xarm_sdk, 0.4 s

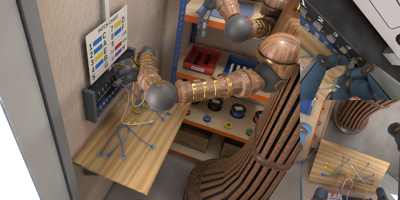R 356 -165 592, -19 15 -97, 43 90 5, 195, tips 0 -110 179, 109 0 179, 0 109 179, -109 0 179. L 793 147 323, 60 -3 -80, 80 -2 61, 0, tips 0 -21 150, 18 -1 180, 0 25 104, -21 -1 179. Base. Camera 266 1226 1254, 22 -72 -66, -94 -34 5
right.set_servo_cartesian([355.5, -165.3, 592.2, 177.0, -13.9, 154.9])
right.set_gripper_position(850)
right.move_thumb(0.0, -109.7, 178.9)
right.move_index(109.4, 0.0, 179.0)
right.move_middle(0.0, 109.5, 179.0)
right.move_ring(-109.4, 0.0, 179.0)
left.set_servo_cartesian([793.4, 146.7, 322.8, 142.7, 0.7, 87.9])
left.set_gripper_position(0)
left.move_thumb(0.0, -20.6, 149.7)
left.move_index(18.3, -0.8, 179.7)
left.move_middle(0.0, 24.7, 104.1)
left.move_ring(-21.0, -0.7, 179.2)
base.move(0.0, 0.0, 0.0)

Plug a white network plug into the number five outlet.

right.move_thumb(0.0, -109.6, 178.9)
right.move_middle(0.0, 109.4, 179.0)
left.set_servo_cartesian([791.8, 147.0, 322.7, 142.7, 0.7, 87.9])
left.move_thumb(0.0, -26.0, 140.5)
left.move_index(19.4, -0.1, 179.4)
left.move_middle(0.0, 25.4, 111.3)
left.move_ring(-20.1, -0.4, 179.0)
base.move(-0.2, 0.0, 0.0)
